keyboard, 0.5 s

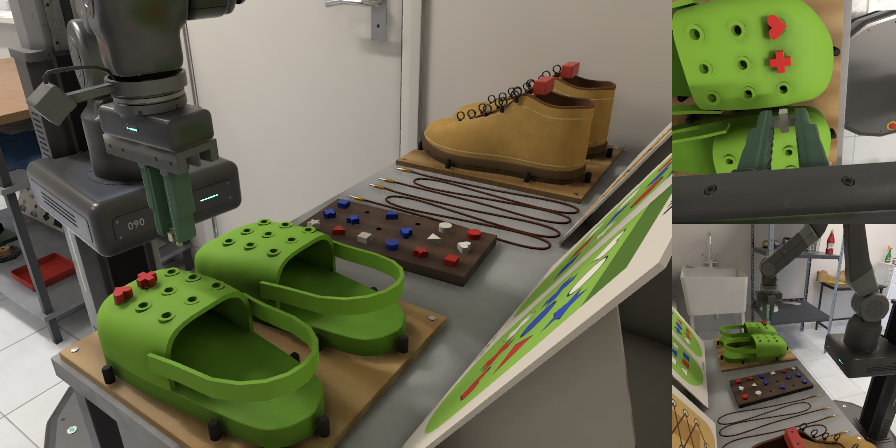R -171 244 496, 1 100 1, -80 0 60, 18. Camera 365, -2 45 89, 100 4 0

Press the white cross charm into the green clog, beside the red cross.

> a7 f4 s9 x18
